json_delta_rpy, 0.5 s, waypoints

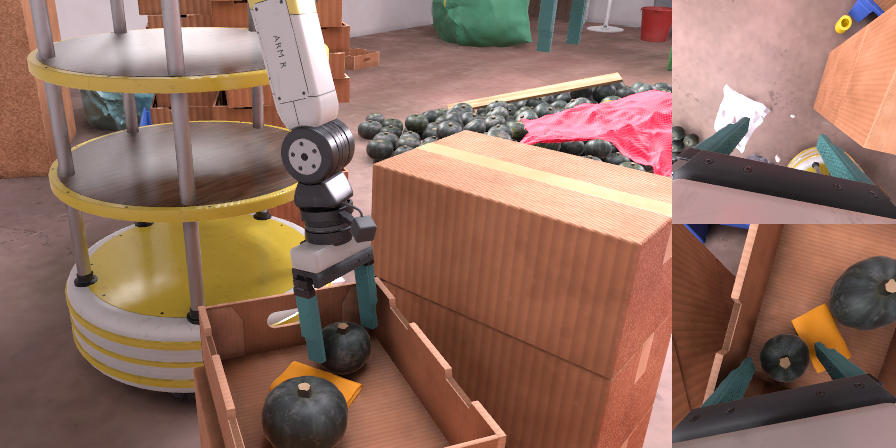R 632 -207 383, 17 0 -98, 3 -100 0, 98. L 583 441 701, 0 0 -100, 0 -100 0, 110. Camera 1145 -771 898, -62 66 -41, 73 69 0

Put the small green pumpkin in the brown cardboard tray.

{"right": {"position": {"x": -5.8, "y": 1.6, "z": 106.8}, "rotation": {"roll": 0.0, "pitch": 0.2, "yaw": 0.0}}, "left": {"position": {"x": 0.1, "y": -0.2, "z": 0.1}, "rotation": {"roll": 0.1, "pitch": 0.0, "yaw": 0.0}}}
